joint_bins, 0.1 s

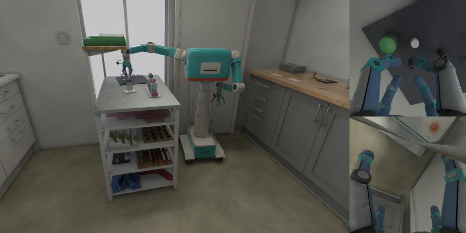R joints -34 7 -26 122 -6 -87 28, 131 -214 579, -1 0 -100, 98 -21 -1, 126, tips 0 -73 123, 72 0 123, 0 72 123, -72 0 123. L joints 84 73 114 78 79 85 -94, 33 777 937, 0 -1 -100, 79 61 -1, 34, tips 0 24 123, 24 0 123, 0 -23 123, -24 0 123. Torso joints 389. Base. Camera -1876 575 1356, 90 -13 -42, -13 -99 2

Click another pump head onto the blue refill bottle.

128 128 128 127 128 129 128 255 128 128 128 128 128 128 128 128 128 128 128 128 121 129 138 120 129 124 131 67 128 128 128 128 128 128 128 128 128 128 128 128 129 128 128 128
